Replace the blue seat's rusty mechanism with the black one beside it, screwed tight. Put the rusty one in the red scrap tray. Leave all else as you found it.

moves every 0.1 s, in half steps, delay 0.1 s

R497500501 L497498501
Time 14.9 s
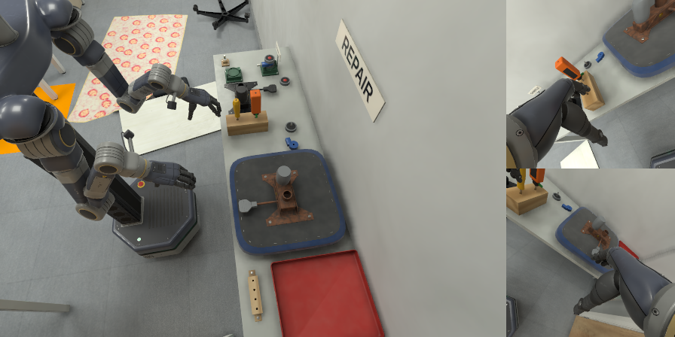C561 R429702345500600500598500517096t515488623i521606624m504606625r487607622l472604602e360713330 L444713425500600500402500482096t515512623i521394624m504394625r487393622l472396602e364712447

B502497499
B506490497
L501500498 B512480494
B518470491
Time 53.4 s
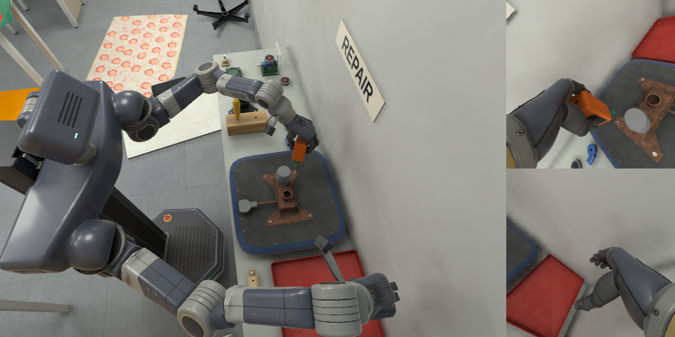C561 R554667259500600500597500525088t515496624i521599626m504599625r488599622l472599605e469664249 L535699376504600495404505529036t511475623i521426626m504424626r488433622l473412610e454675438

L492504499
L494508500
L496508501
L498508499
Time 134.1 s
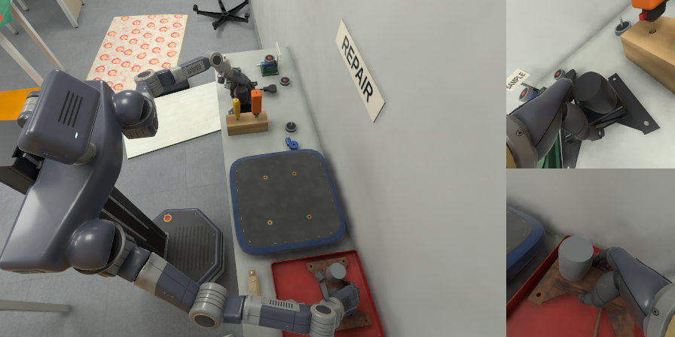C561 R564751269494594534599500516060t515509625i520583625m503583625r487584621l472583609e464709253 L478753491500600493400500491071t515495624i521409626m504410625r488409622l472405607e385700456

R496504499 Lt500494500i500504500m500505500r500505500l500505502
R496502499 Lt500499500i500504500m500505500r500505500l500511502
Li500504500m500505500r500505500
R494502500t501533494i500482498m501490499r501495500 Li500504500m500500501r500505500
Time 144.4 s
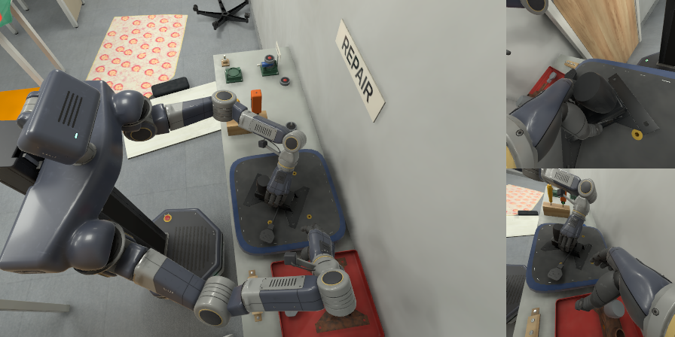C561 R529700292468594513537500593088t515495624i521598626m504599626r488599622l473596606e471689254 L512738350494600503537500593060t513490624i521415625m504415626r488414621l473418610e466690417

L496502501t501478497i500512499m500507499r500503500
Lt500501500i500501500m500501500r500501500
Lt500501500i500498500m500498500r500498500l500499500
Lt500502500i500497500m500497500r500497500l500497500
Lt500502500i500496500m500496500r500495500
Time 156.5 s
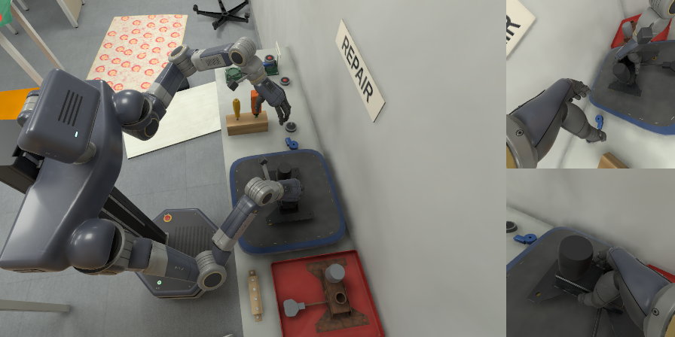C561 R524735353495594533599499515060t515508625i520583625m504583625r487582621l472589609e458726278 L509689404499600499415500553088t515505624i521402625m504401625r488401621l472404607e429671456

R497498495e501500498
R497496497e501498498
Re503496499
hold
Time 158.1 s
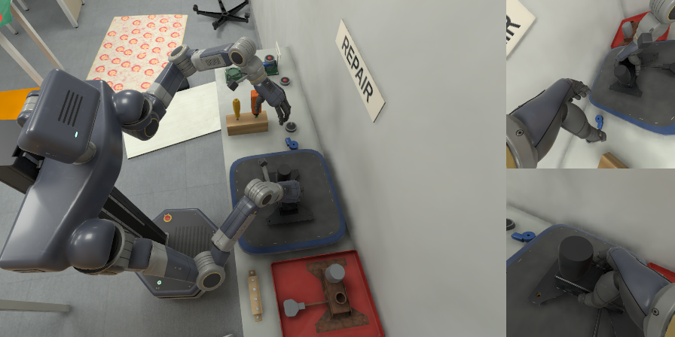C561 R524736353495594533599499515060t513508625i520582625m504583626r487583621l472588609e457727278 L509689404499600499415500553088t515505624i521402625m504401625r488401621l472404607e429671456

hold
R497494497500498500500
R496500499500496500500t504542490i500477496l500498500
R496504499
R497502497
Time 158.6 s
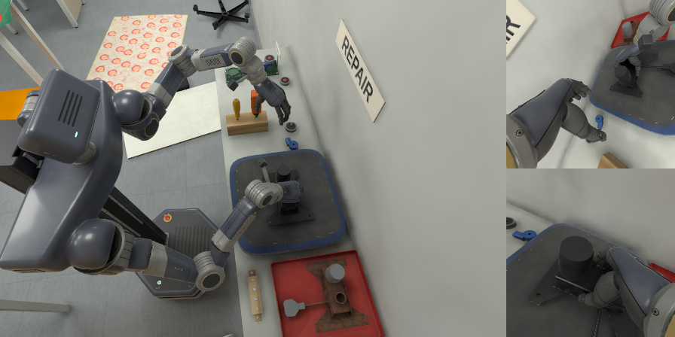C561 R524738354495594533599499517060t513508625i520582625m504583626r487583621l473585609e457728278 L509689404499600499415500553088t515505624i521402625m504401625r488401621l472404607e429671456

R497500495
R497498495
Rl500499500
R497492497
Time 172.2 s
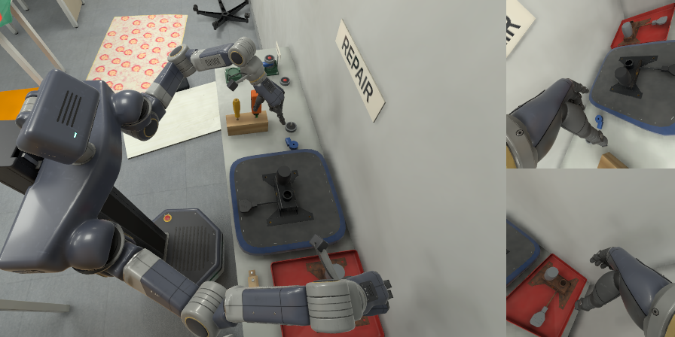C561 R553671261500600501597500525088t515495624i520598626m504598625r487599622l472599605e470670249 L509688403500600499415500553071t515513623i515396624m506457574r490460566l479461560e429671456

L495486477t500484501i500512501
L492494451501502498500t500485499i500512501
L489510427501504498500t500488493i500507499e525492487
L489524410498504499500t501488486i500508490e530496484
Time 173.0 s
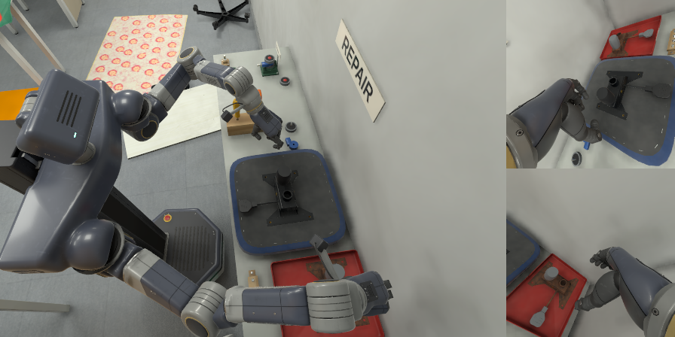C561 R553671261500600500597500525088t515495624i520598626m504598625r487599622l472599605e470670249 L506696372501600499417501556026t516481607i516423608m506457574r490460566l479461560e441669449

L487540403500504500500i501510499e552502462
R498498499 L486542405499504497500t501494500i501505500e552502456
L486542405i500505500e554504450
L486540405499502497500t499503499i500502499l500500499e553504445
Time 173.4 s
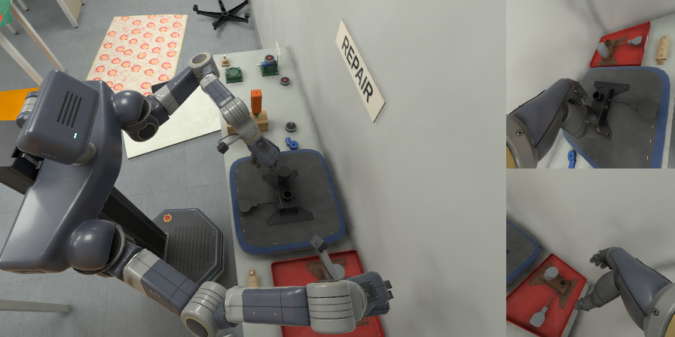C561 R553671261500600501597500525088t515495624i520598626m504598625r487599622l472599605e470670249 L503706350501600499419502558014t517473607i517432608m506457574r490460566l479461560e453669439

L488542406498504499500t500497497i502510496m500500498r500499498l500500498e554510435
L488542406498504499500t500499500i500502500m500499500r500499500l501500500e551510430
L488540406t501498501
L486540405499502497500t500500501i499500502r500500501l500500501
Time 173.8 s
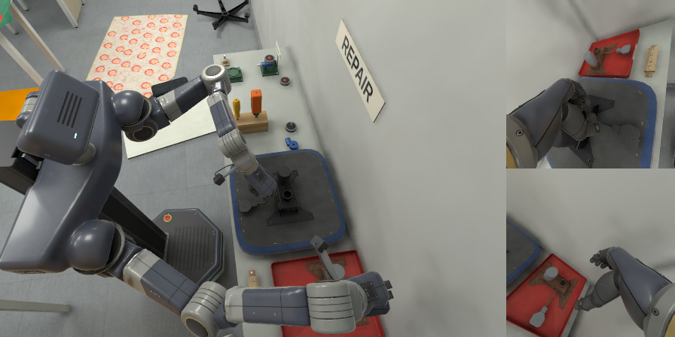C561 R553671260500600501597500525088t515495624i520598626m504598625r487599622l472599605e470670249 L501715329501600498420502560010t517472606i518436607m506456574r490459566l479461559e464671423

L486542405499504497500t500493497i501508497m500500498r500500498l500500498
L486542405499504497500t500499500i500499500m500500501r500501500l499500500e533516414
L488540406m500500501l501500500e528514412
L487542408499504497500r500500501l500500501e521520412
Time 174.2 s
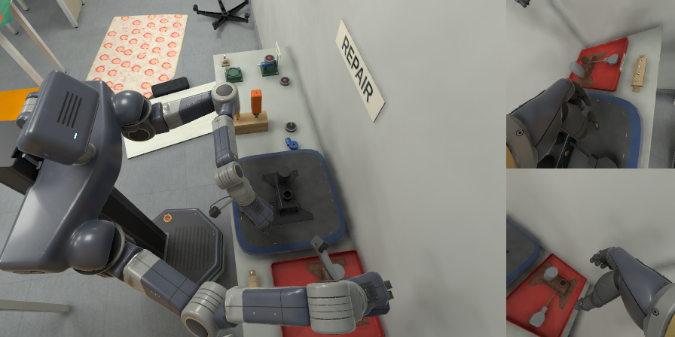C561 R553671260500600501597500525088t515495624i520598626m504598625r487599622l472599605e470670249 L499725307502600498422503562008t518469606i518437607m506456574r490460565l478461559e472675404

L487546410
L489548410498504499500
L490550413e501532418
L489558421499502497500e495528423
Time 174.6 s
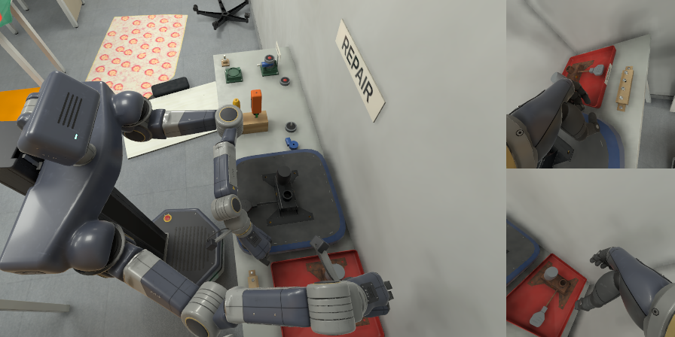C561 R553671260500600501597500525088t515495624i520598626m504598625r487599622l472599605e470670249 L496736287502600497423504564010t518471606i518435607m506456574r490460566l478461560e474681384

L488564431499504497500
L492558451
L496546473497502497500
L499530489
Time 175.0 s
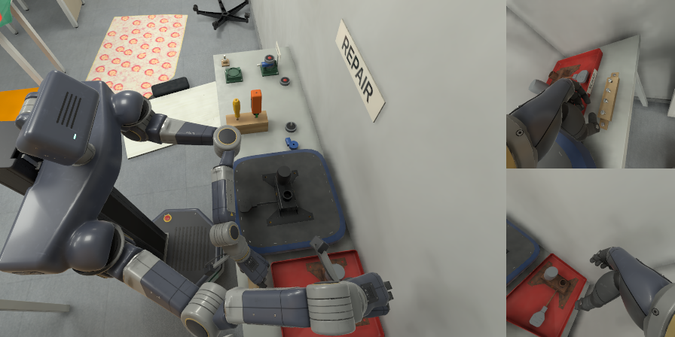C561 R553671260500600501597500525088t515495624i520598626m504598625r487599622l472599605e470670249 L495749275504600497425505566010t518471606i518435607m506456574r490460566l478461560e472688373

L499518497498500499500
L497510501
L497506501
L499502502
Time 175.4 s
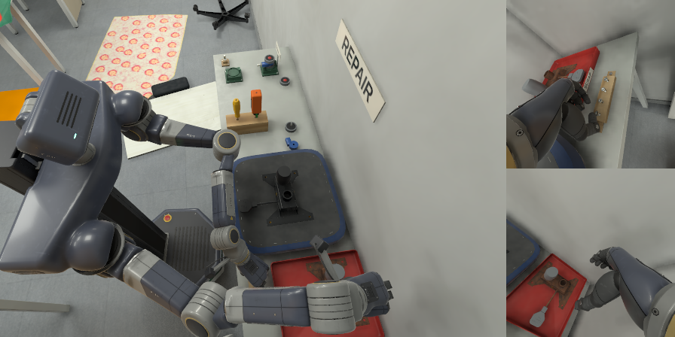C561 R553671260500600501597500525088t515495624i520598626m504598625r487599622l472599605e470670249 L495752274504600496425505566010t518471606i518435607m506456574r490460566l478461560e471690372

hold
hold
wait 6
L496498505
hold
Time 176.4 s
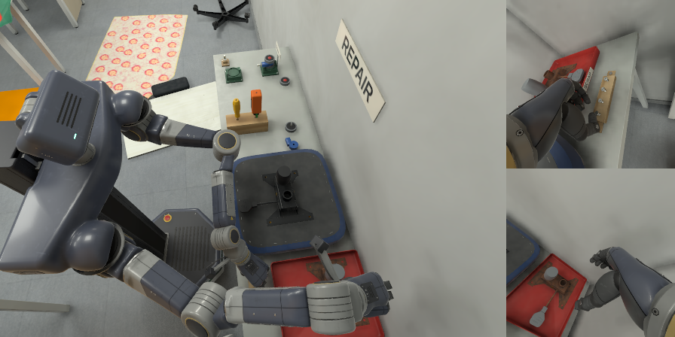C561 R553671260500600501597500525088t515495624i520598626m504598625r487599622l472599605e470670249 L495752274504600496425505566010t518471606i518435607m506456574r490460566l478461560e471690373

L499500504
hold
hold
L497508503
L497520503500502500500e499504497
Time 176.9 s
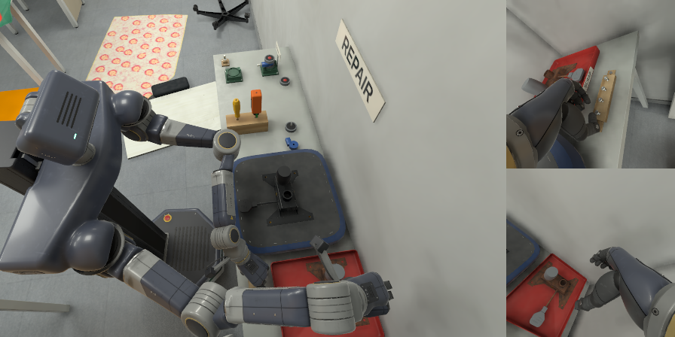C561 R553671260500600501597500525088t515495624i520598626m504598625r487599622l472599605e470670249 L495753275504600496425505566010t518471606i518435607m506456574r490460566l478461560e471691373

L497522503
L497516503
L497514503
L497512501
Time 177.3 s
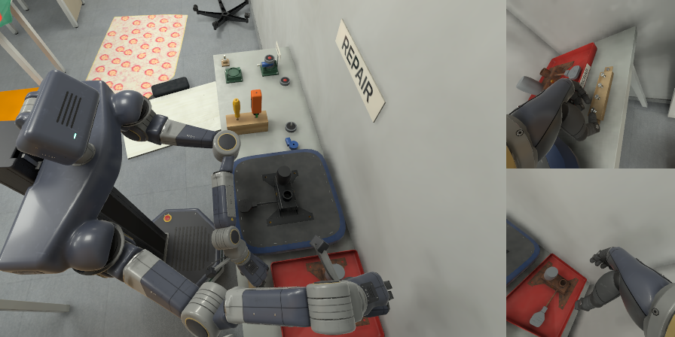C561 R553671260500600501597500525088t515495624i520598626m504598625r487599622l472599605e470670249 L495757275504600496426505567010t518471606i518435607m506456574r490460566l478461560e471692373

L497508501
hold
hold
hold
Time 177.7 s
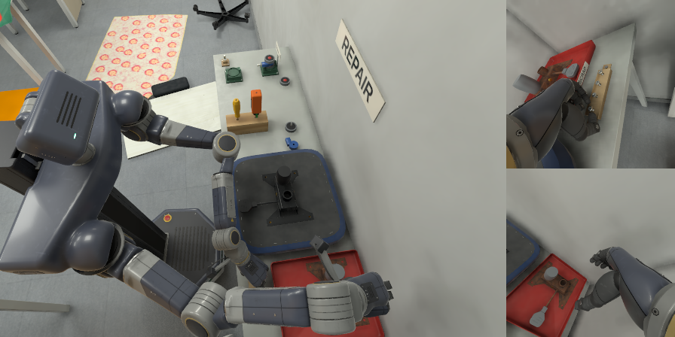C561 R553671260500600501597500525088t515495624i520598626m504598625r487599622l472599605e470670249 L495759275504600496426505567010t518471606i518435607m506456574r490460566l478461560e470693373

Lt500495500i500504500
hold
Li500505500
Li501505500
Li501505500
Lt500499500i501505500
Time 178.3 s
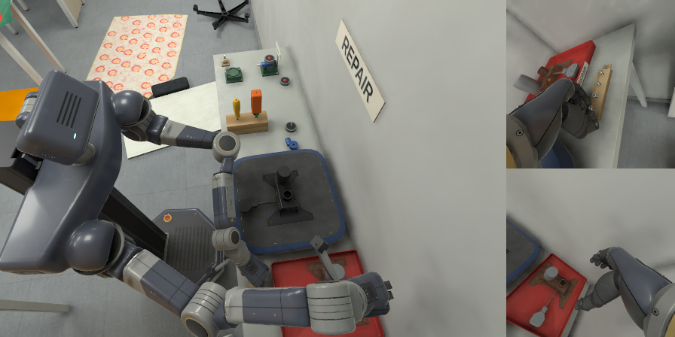C561 R553671260500600501597500525088t515495624i520598626m504598625r487599622l472599605e470670249 L495759275504600496426505567003t518466606i518440608m506456574r490460566l478461560e471693373

Lt500498500i500505500
Lt500501500i500501500
Lt500500499i500501499m500500498r500500499l501500499
Lt500498499i500502499m500500497r500500497l501499498
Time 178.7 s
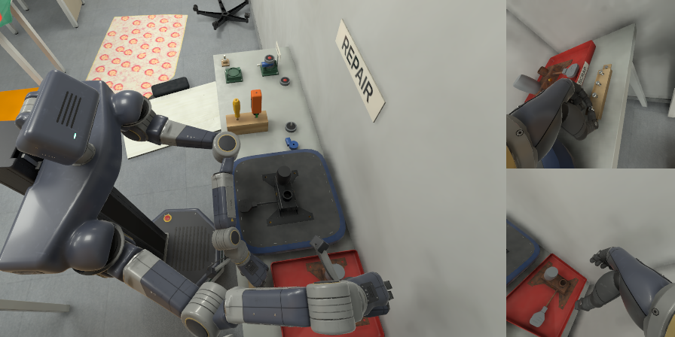C561 R553671260500600501597500525088t515495624i520598626m504598625r487599622l472599605e470670249 L495759275504600496426505567002t517466607i519443608m506456574r490460566l478461560e471693373

Ll501500497
Lm500500497
L497498501r500499498l500500498
hold
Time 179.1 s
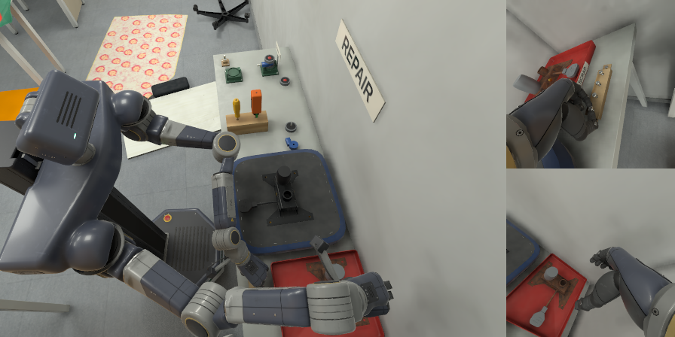C561 R553671260500600501597500525088t515495624i520598626m504598625r487599622l472599605e470670249 L495759275504600496426505567001t517466606i518444608m506456571r490460563l479461557e471693373

Lm500500499
L497494501
L497486501
L499478502
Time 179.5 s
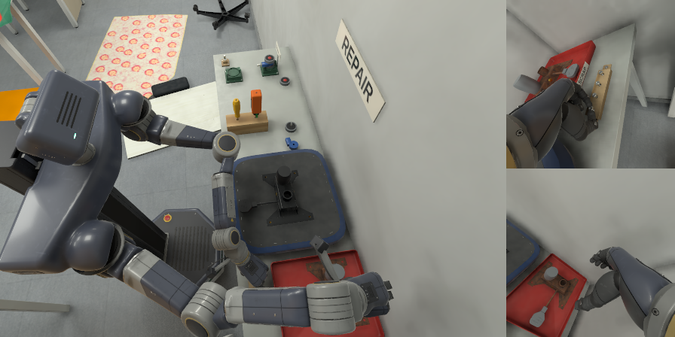C561 R553671260500600501597500525088t515495624i520598626m504598625r487599622l472599605e470670249 L494758275504600496426505567001t517466607i518444608m506456569r490459562l479460556e471692373

L499474502
L499468504
L500460506500502500500e506474506
L507446513500508500500
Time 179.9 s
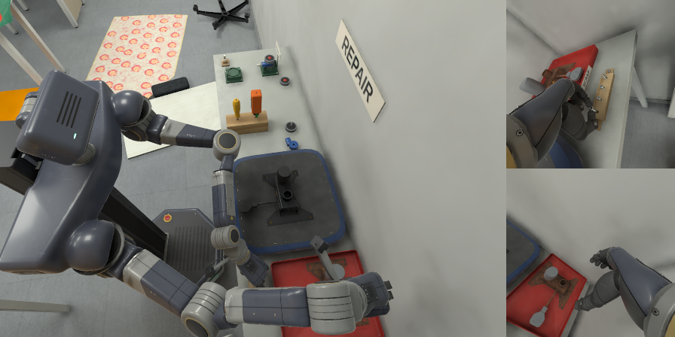C561 R553671260500600501597500525088t515495624i520598626m504598625r487599622l472599605e470670249 L495752275504600496426505567001t517466607i518444608m506456569r490459562l479460556e472688374

L514428523502514501500
L523422539500518500500
L536426553500524500500
L544436566500526500500e504478568
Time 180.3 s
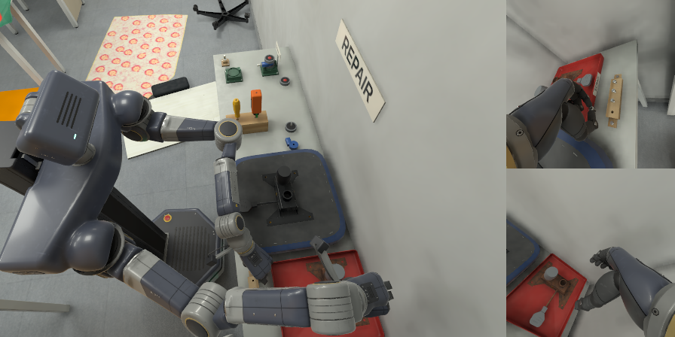C561 R553671260500600501597500525088t515495624i520598626m504598625r487599622l472599605e470670249 L499737282504600496434505575001t517466607i518444608m506456569r490459562l479460556e474682384

L550448575500526500500e499486569
L554460580500524500500e495496568
L556468583500524500500
L555470585500522500500
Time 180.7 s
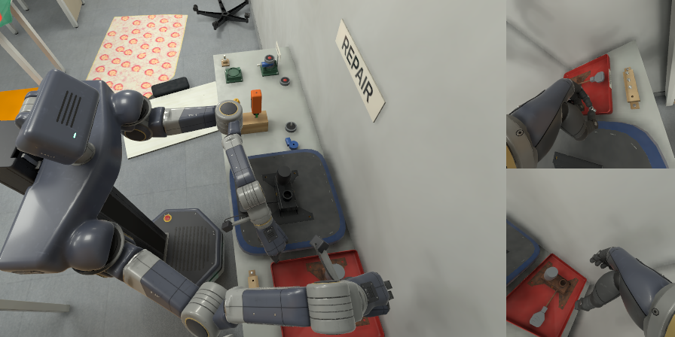C561 R553671260500600501597500525088t515495624i520598626m504598625r487599622l472599605e470670249 L511726298503600496450505586001t517466607i518444608m506456569r490459562l479460556e473680399

L550472587500520500500
L545476590500518500500e489506541
L542476591500518500500
L535476587502514501500
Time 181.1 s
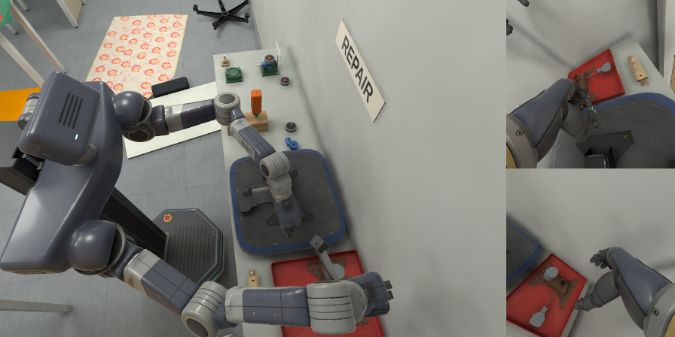C561 R553671260500600501597500525088t515495624i520598626m504598625r487599622l472599605e470670249 L522720317502600495463506593001t517466607i518444608m506456569r490459562l479460556e470682410

L526480576502508501500
L523478574500504500500
L522478583500502500500e488492532
L521476593e487488534
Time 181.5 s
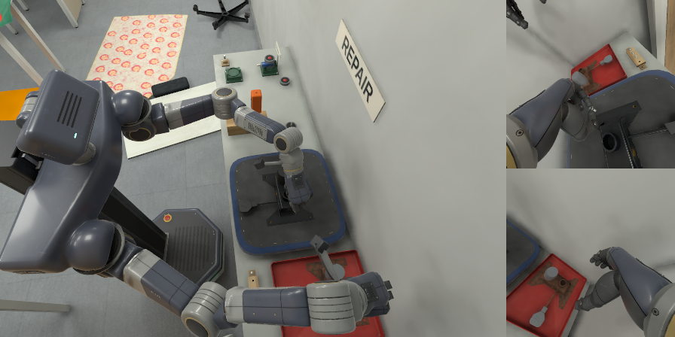C561 R553671260500600501597500525088t515495624i520598626m504598625r487599622l472599605e470670249 L529716335501600495468505595001t517466607i518444608m506456569r490459562l479460556e467682417

L519474598e485488535
L517484600
L517498600
L514522595
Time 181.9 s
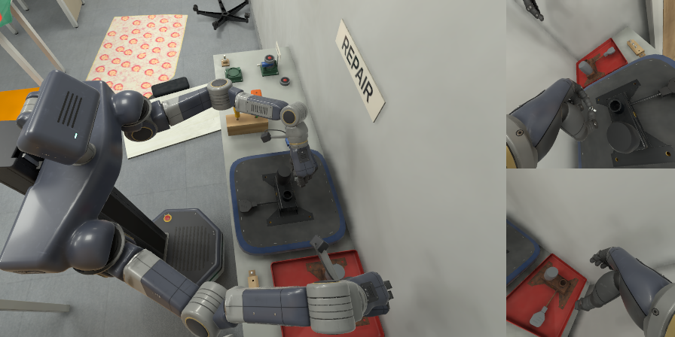C561 R553671260500600501597500525088t515495624i520598626m504598625r487599622l472599605e470670249 L534712357502600495469505595001t517466607i518444608m506456569r490459562l479460556e463681425

L511548583e485524520
L509570564e485532514
L506586542e490540505
L500586525e492542499
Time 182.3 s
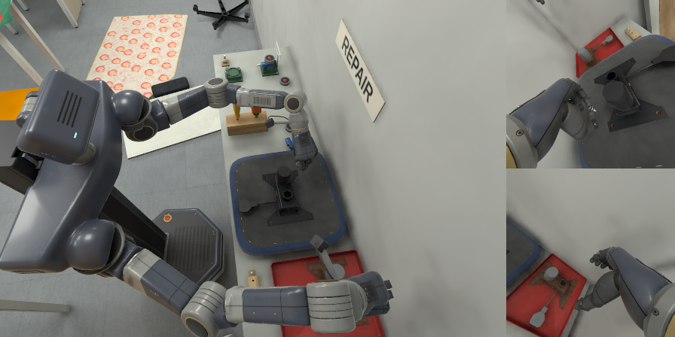C561 R553671261500600501597500525088t515495624i520598626m504598625r487599622l472599605e470670249 L536724373501600495469506595001t517466607i518444608m506456569r490459562l479460556e459689429

L500570513e495534494
L499548504
L497530501
L497516501
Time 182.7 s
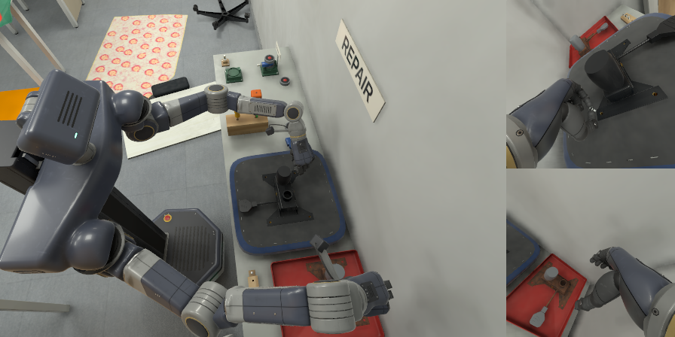C561 R553671261500600501597500525088t515495624i520598626m504598625r487599622l472599605e470670249 L537738376501600495469505595001t517466607i518444608m506456569r490459562l479460556e458694429

L498508499
L498504499
hold
hold
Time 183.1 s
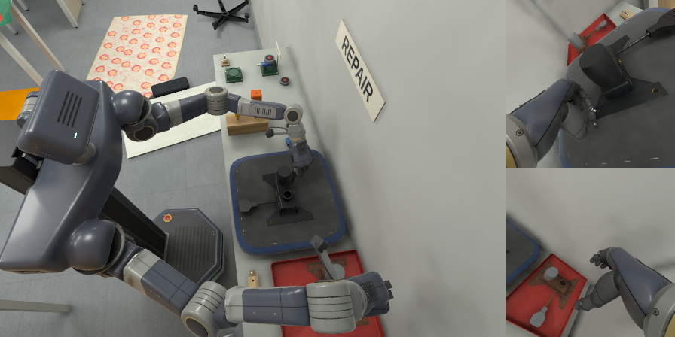C561 R553671260500600501597500525088t515495624i520598626m504598625r487599622l472599605e470670249 L537740376501600495469505595001t517466607i518444608m506456569r490459562l479460556e458695428

hold
L496498499
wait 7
L496504501
L494508500
L494508500
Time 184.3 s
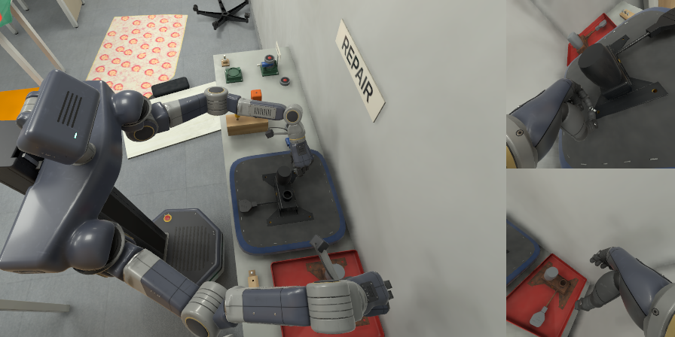C561 R553671260500600501597500525088t515495624i520598626m504598625r487599622l472599605e470670249 L536741376501600495469505595001t517466607i518444608m506456569r490459562l479460556e458696429

L496508501
L497506501
L500506500
L503504499
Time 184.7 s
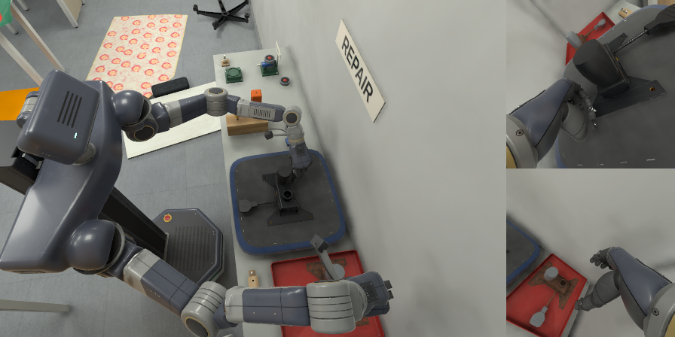C561 R553671260500600501597500525088t515495624i520598626m504598625r487599622l472599605e470670249 L536743376501600495469505595001t517466607i518444608m506456569r490459562l479460556e458697428

L501504498
L501502498
L500502500
L498504499
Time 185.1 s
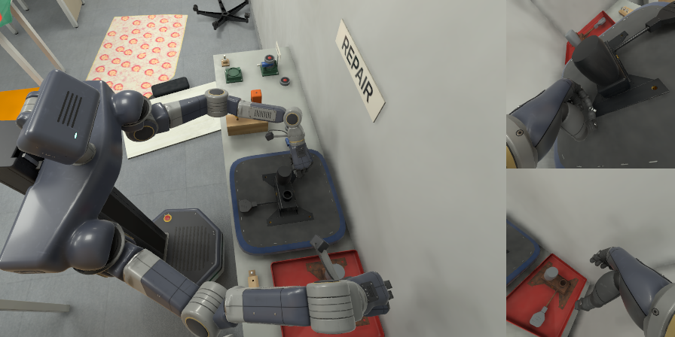C561 R553671260500600501597500525088t515495624i520598626m504598625r487599622l472599605e470670249 L537744375501600495469505595001t517466607i518444608m506456569r490459562l479460556e458697428

L496506501
L496508501
L497508501
L498506499
